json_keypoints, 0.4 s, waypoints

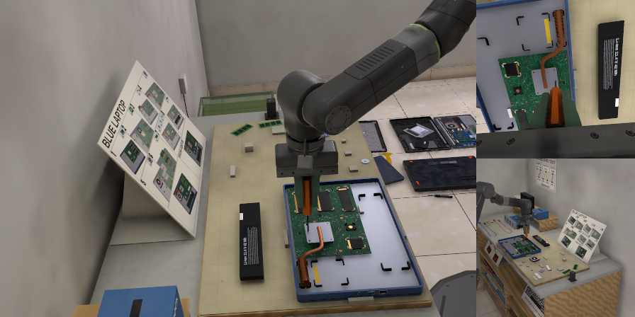R 485 446 128, 0 0 -100, 91 41 0, 17. Base. Camera 226 1138 724, 42 -72 -55, -89 -44 -10
{"arm": {"points": [485.2, 446.1, 247.7, 468.1, 438.5, 127.7, 501.6, 453.6, 127.6]}, "base": [0.0, 0.0, 0.000]}

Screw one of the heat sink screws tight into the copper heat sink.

{"arm": {"points": [485.1, 446.2, 251.6, 478.9, 437.6, 131.7, 490.6, 454.0, 131.6]}, "base": [0.3, -0.2, 0.000]}
